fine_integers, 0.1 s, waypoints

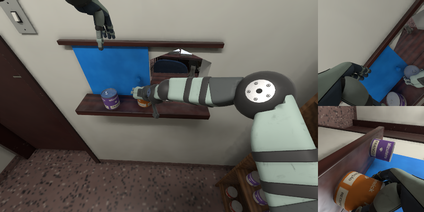R 624 103 57, 73 -13 -67, 17 99 -1, 67, tips 14 1 105, 17 80 106, 3 81 105, -11 80 102. L 549 185 340, 0 0 -100, -100 0 0, 81, tips 13 10 103, 18 -89 104, 3 -89 105, -11 -90 102. Camera 137 5 476, 71 3 -71, 5 -100 0
62398,10314,5680,1877,23014,-928,6712,1408,62,10491,1742,7998,10579,332,8071,10518,-1070,7974,10208,54910,18520,33957,22197,-22189,-32,8060,1260,1027,10332,1776,-8898,10428,336,-8947,10526,-1057,-9014,10208

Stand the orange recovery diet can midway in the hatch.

61881,9877,7125,1899,22989,-896,5270,1308,3062,10191,1743,6381,10577,336,7164,10512,-1070,7474,10208,54918,18451,33952,22210,-22201,-26,8060,1259,1027,10332,1775,-8898,10427,336,-8947,10526,-1057,-9014,10208
